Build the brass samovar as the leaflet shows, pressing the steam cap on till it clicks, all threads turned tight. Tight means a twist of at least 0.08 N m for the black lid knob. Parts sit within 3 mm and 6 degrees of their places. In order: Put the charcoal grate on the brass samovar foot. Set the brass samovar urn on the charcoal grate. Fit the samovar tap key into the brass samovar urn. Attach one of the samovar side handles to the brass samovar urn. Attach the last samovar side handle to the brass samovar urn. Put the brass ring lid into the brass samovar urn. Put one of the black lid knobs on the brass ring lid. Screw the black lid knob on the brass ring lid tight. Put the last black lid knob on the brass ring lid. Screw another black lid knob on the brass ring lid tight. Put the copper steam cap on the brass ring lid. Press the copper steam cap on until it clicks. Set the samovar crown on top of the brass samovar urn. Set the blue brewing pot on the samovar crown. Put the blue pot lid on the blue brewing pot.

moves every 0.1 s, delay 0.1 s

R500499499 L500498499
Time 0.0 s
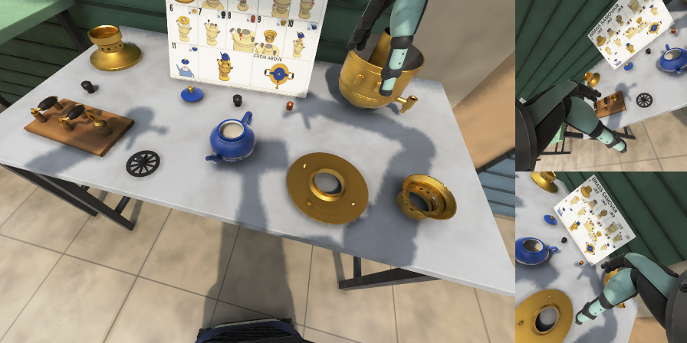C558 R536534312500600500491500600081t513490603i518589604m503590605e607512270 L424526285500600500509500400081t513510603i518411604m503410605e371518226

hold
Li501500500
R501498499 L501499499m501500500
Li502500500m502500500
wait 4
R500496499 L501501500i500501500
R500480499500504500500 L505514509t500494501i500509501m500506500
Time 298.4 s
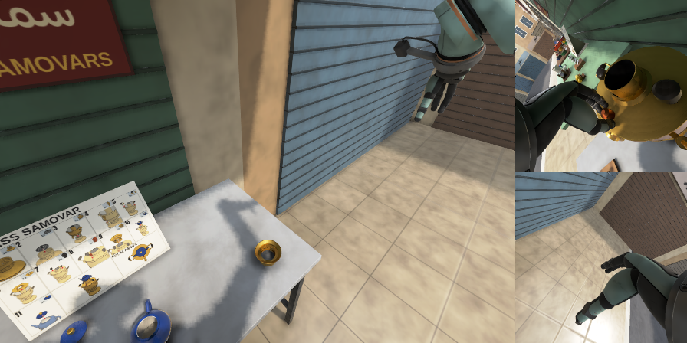C537 R596542361500600500581499558081t513490603i518589604m503590605e607512280 L303627259501600500583500556022t513478605i519443606m505444605e374596219

L501489499e497495499
L501491500
hold
hold
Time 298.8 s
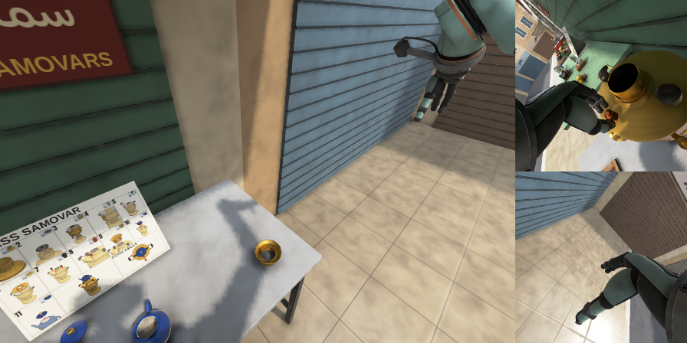C537 R596542361500600500581499558081t513490603i518589604m503590605e607512280 L303624259501600500583500556022t513478605i519443606m505444605e374595219

hold
Lt500494500i501507500m500505500
hold
Lt500494499i500507499m500505500
Lt500494499i500507499m500505500
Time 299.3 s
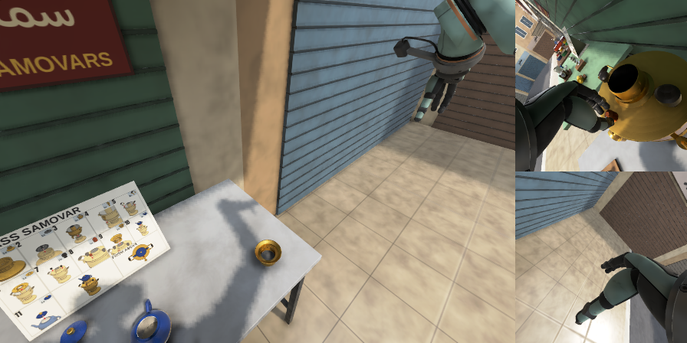C537 R596542361500600500581499558081t513490603i518589604m503590605e607512280 L303624259501600500583500556013t513474605i520449606m505448605e374595219

Lt500495500m500505500
Lt500501500i500501500m500505500
Li499499500m500505500
Lt501493498i499504499m500503499
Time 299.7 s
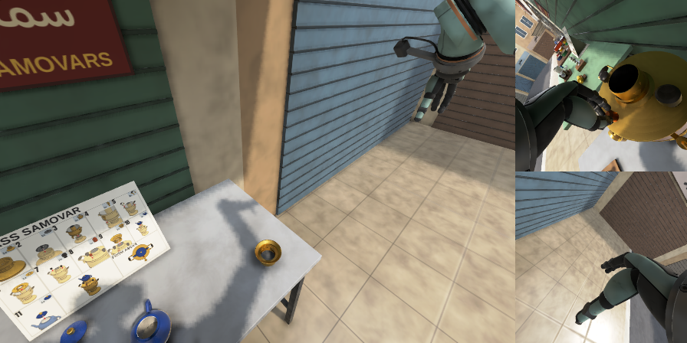C537 R596542361500600500581499558081t513490603i518589604m503590605e606512280 L303624259501600500583500556007t513472605i521451606m505452606e373594219

Lt501490498i499506499m500503498
L501499499
Lt500494498
Li499504498m500503498
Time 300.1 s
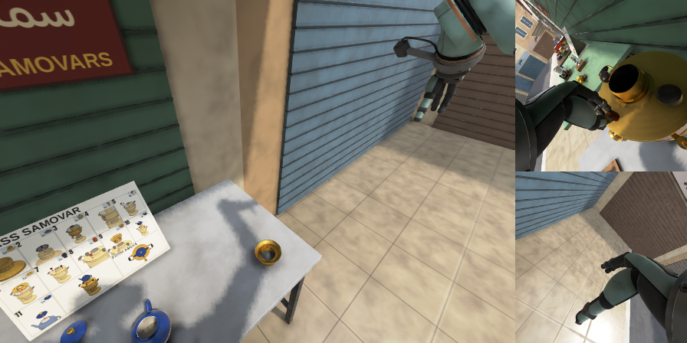C537 R596542362500600500581499558081t513490603i518589604m503590605e606512280 L303624259501600500583500556003t513469604i521453606m505453605e373594219

hold
hold
L501501499t501495499
L501504499
L501507500
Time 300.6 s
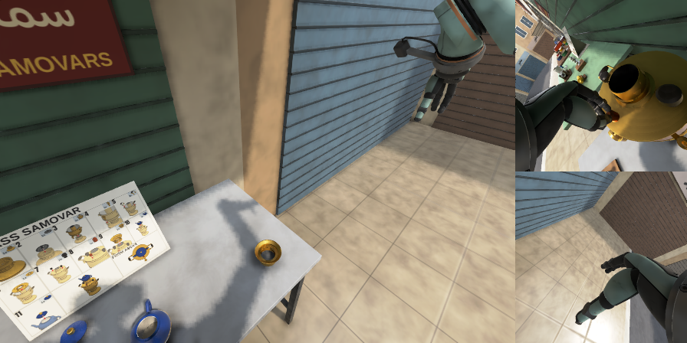C537 R596542362500600500581499558081t513490603i518589604m503590605e606512280 L303624259500600500583500556003t512469604i520453605m505453605e373595219

L500510500
L499513500
L499515499
L499516499
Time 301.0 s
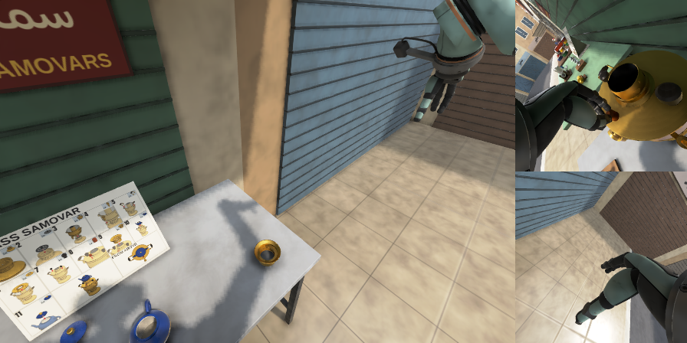C537 R595542362500600500581500558081t513490603i518589604m503590605e605512281 L302625259499600500583501556003t512468604i521453605m505454604e372595219

L498518500
L498519500
hold
hold
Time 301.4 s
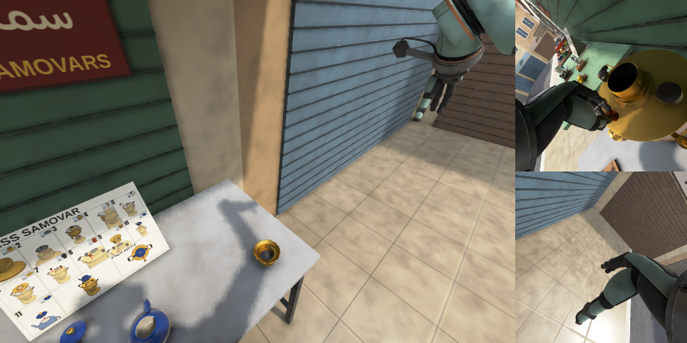C537 R595542362500600501581500558081t513490603i518589604m503590605e604512281 L301625259499600500583501556003t512469604i521453605m505454604e371595219

L497519501
hold
hold
L497513501
L497507501
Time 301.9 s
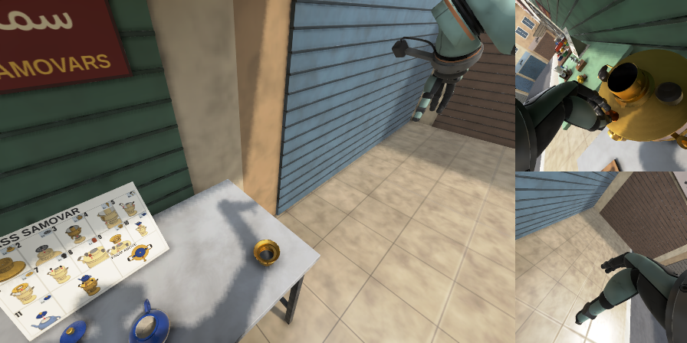C537 R595542362500600501581500558081t513490603i518589604m503590605e603512281 L301625259499600500583501556003t512469604i521453605m505454604e371595220

L498502500
L499498500
L500497499
hold
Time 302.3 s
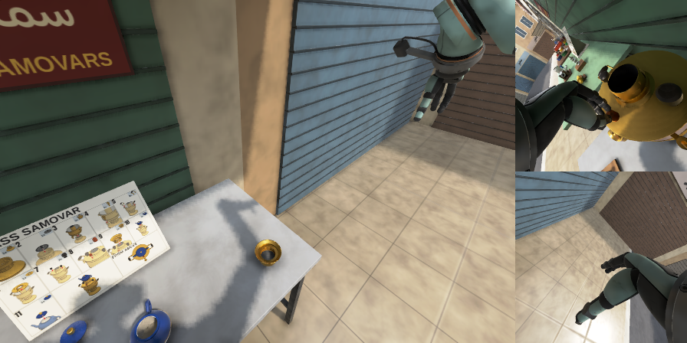C537 R596542362500600500581499558081t513490603i518589604m503590605e606512280 L303624259501600500583499556003t512469604i521453605m505454605e374595219

hold
Lt501494498
Lt501496499i499503499
L501502499t500499500i500501500
L501505499t500501500i500499500m500499500
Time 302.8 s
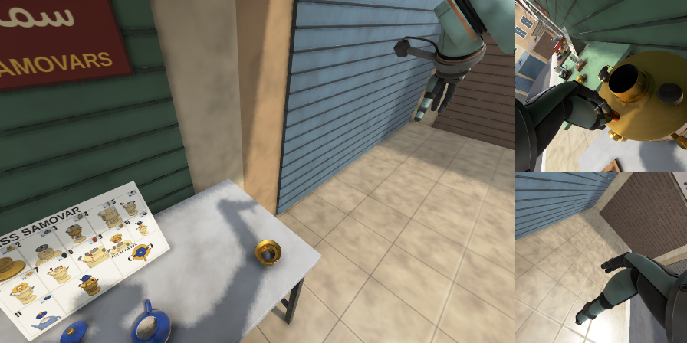C537 R596542361500600500581499558081t513490603i518589604m503590605e606512280 L303624259501600500583500556000t512467604i520453605m505456603e374595219

L501508499t500502500i500499500m500498500
L500510499t500503500i500498499m500497500
Lt500504501i500497500m500496501
Lt500508501i500493500m500491502
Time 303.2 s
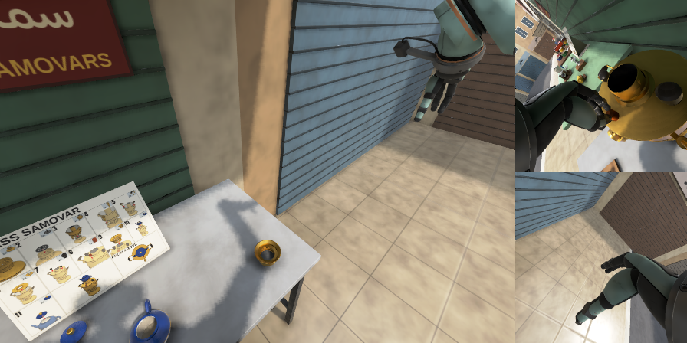C537 R595542362500600500581500558081t513490603i518589604m503590605e605512280 L302625259500600500583500556002t512468603i521452605m505456602e373595219

Lt501513501i501489501m500485503
Lt501513501i500488501m501483504
Lt501508500i499492500m500492501
Lt500495500i499503500m500503500
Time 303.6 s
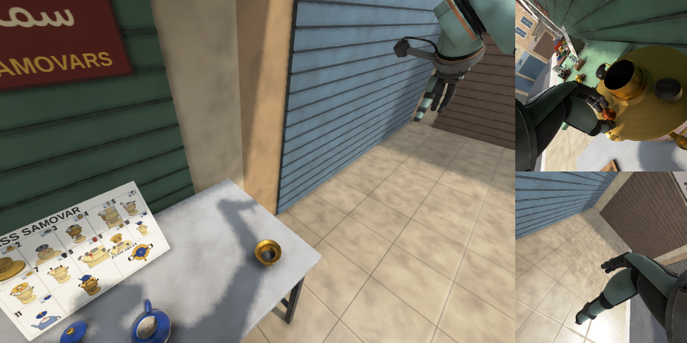C537 R596542362501600500581499558081t513490603i518589604m503590605e607512280 L303627259501600500583500556027t513481605i521441605m505441605e374595219

Lt500491500i499504500m500505500
Lt500493500i500504500m500504500
Lt500495500i500505500m500505500
Lt500501500m500505500
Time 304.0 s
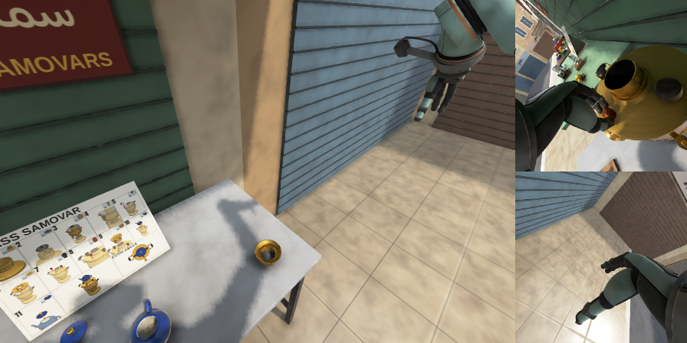C537 R596542361500600500581499558081t513490603i518589604m503590605e606512280 L303627259501600500583500556018t513475605i520444605m505445605e374596219

Li500505500m500505500
Li500505500m500505500
Li499500500m500505500
Li500499500m500505500
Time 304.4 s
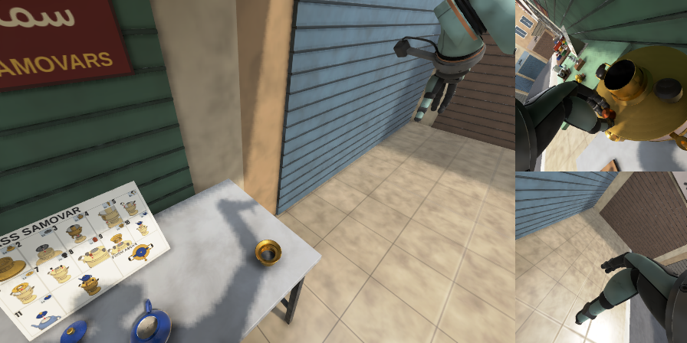C537 R596542361500600500581499558081t513490603i518589604m503590605e607512280 L303627259501600500583500556014t512476605i520448606m505451605e374596219

Lm500505500
Lt500496499i500503499m500501499
Lt501492498i499505499m500502498
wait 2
Lt501493499i499505499m500503499
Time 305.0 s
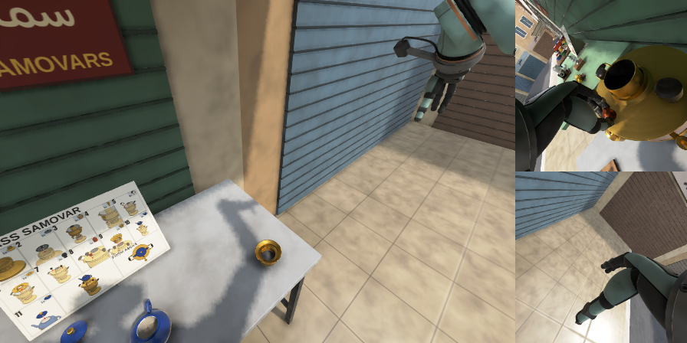C537 R596542362500600500581499558081t513490603i518589604m503590605e607512280 L303627259501600500583500556010t513474604i520449606m505454605e374596219

Lt501492499
L501497499t501492498
L501496499
L501496499
L501495499
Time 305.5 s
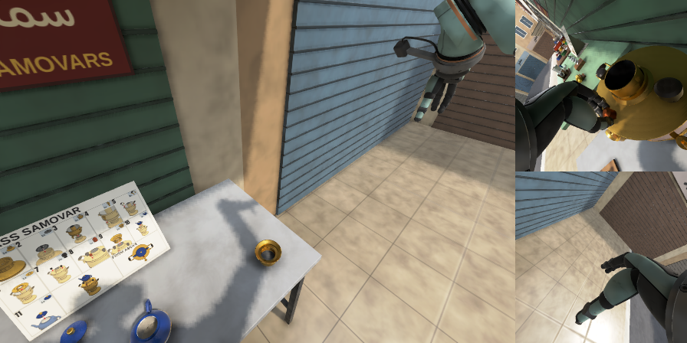C537 R596542361500600500581499558081t513490603i518589604m503590605e607512280 L303627259501600500583500556009t512474604i520449606m505455605e374596219

hold
hold
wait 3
L501500500
L501502500
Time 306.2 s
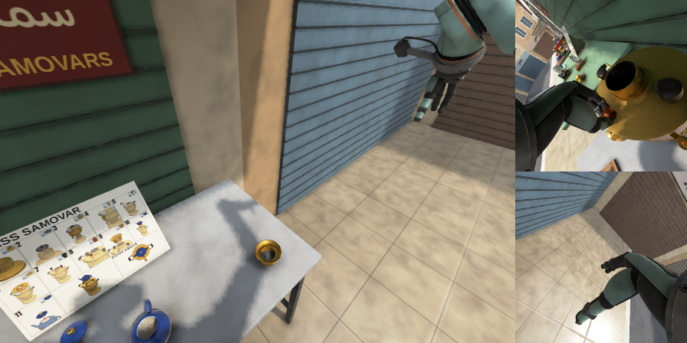C537 R596542361500600500581499558081t513490603i518589604m503590605e607512280 L303626259501600500583500556009t513474604i520448606m505455605e374595219

hold
hold
L501497499i499506498m500501499
hold
L499497497500504500500
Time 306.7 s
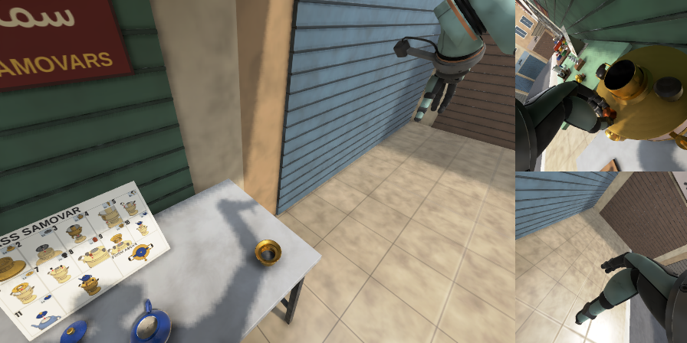C537 R596542362500600500581499558081t513490603i518589604m503590605e607512280 L303627259501600500583500556009t513474604i520449606m505455605e374596219

L498497495500508500500
L498497494500510501500
L497497495500510501500m500501500
L497497495500509500500
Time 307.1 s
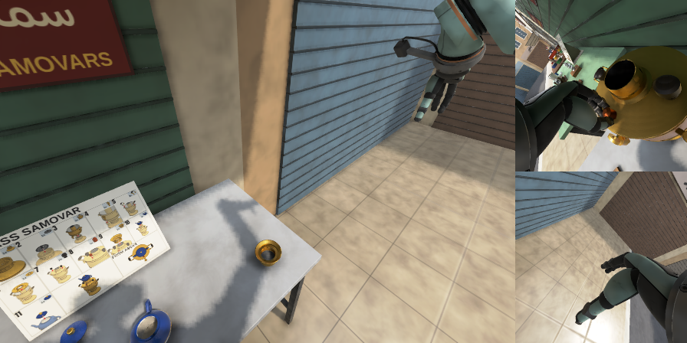C537 R596542361500600500581499558081t513490603i518589604m503590605e607512280 L302627257500600499589500545009t513474604i520449606m506455604e374595215

L497497496500509500500
L499498497501506500500
L500499498t500491497i499507497m500502499
L501499499500500500500t501490497
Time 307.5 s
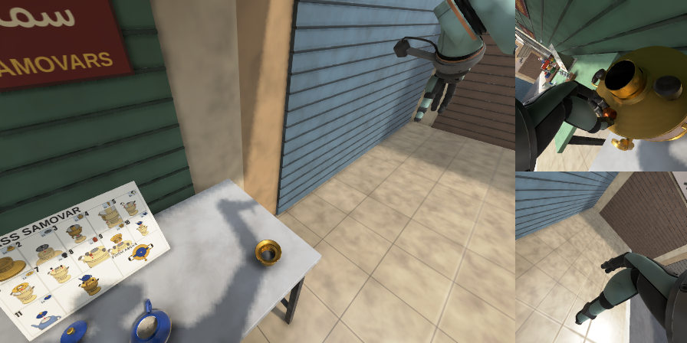C537 R596542362500600500581499558081t513490603i518589604m503590605e607512280 L301627256500600500593500536009t513474604i520449606m506455605e374593211

Lt501489497
Li499508498
L501498499
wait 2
Lt500495499i499504499m500501500
Lt500501500i500500499m499500500
Li500499500m500499500
Lt500501500i500498500m500498500
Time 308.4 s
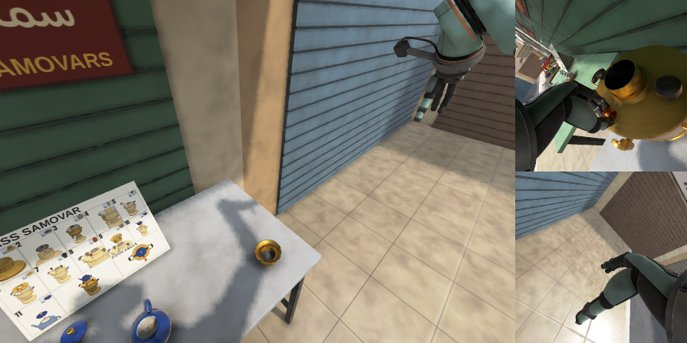C537 R596542362500600500581499558081t513490603i518589604m503590605e607512280 L300627256500600500593500536011t512475605i520448606m505455605e374593211

Lt500502500i500498500m501497500
Lt500503500i500497500m500497500
Lt500507500i500494500m500488500
Lt500504500i500495500
Li500497500
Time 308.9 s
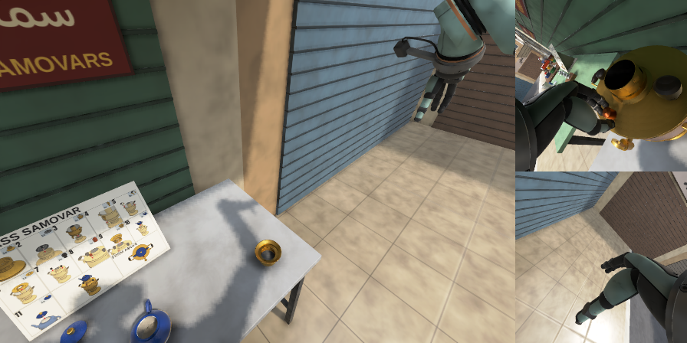C537 R596542362500600500581499558081t513490603i518589604m503590605e606512280 L300627256500600500593500536022t512480605i520443606m506447605e374593211

hold
hold
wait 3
L501486499t500505500i500495500m500495500e497494499
L503473500t500509500i500490500m500490500e495491499
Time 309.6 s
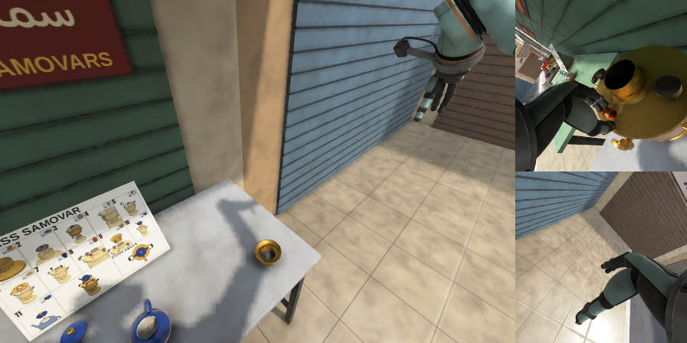C537 R596542362500600500581499558081t513490603i518589604m503590605e606512280 L300627256500600500593500536027t512481605i520441606m506441605e374593211

L513469504500503500500
L525471510500506501500
L537483515499508501500
L547496519499510501500
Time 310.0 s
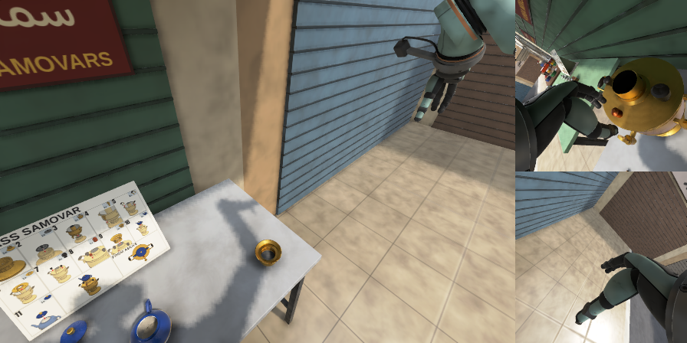C537 R596541361501600500581499558081t513490603i518589604m503590605e607512280 L306616258499600500595501532044t512489605i520432606m506432605e373592209

L551504520500511501500
L551507520500512501500e513516494
L550509521500513501500e511514495
L550510521500514501500e511514497
